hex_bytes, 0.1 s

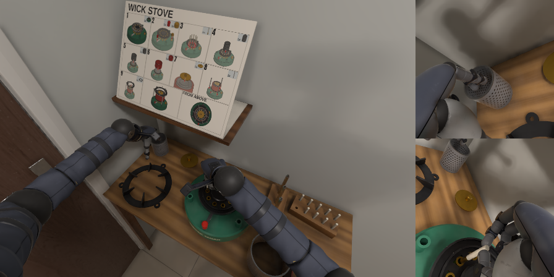R 2 597 370, -3 100 10, -29 -10 95, 0, tips 17 35 106, 19 54 108, 6 44 68, -10 41 61, -21 40 55. L -237 638 565, 0 100 0, -22 0 -98, 94, tips 15 8 124, 24 -102 126, 6 -102 126, -10 -40 66, -22 -39 60. Base. Camera 770, 0 72 69, 100 0 0

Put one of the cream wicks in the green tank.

7FA80E812800800800FFF800800800800800800800800800800800800800800800800800800800800800054800800800800800800800800800800800800800800800800800800
